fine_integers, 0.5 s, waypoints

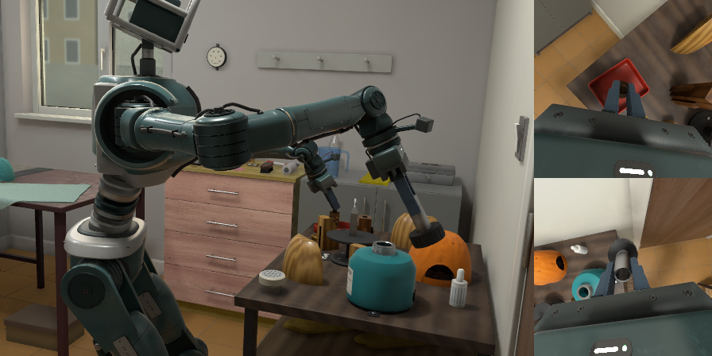R 584 -366 1065, 48 -14 -87, -33 -94 -3, 27. L 576 362 893, 52 13 -85, 25 -97 0, 13. Base. Camera 250 -1329 1284, 6 98 -18, 100 -5 5
58399,-36619,106462,29389,-5173,7872,2663,57561,36205,89347,-29305,-3643,-8470,1302,0,0,0

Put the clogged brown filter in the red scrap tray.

58389,-36599,106539,29381,-5169,7900,45,57702,36209,88743,-29372,-3661,-8403,3402,-68,1,0
